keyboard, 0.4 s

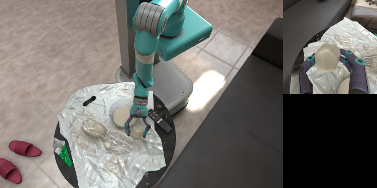R -10 840 308, -13 64 -76, -99 0 16, 46, tips 0 -35 122, 10 27 123, -10 24 123. Camera 966, 1 86 51, 100 -1 0

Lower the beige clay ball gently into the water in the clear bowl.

> a35 r5 w74 i8 e4 l1 x15 thumb 0 1 0
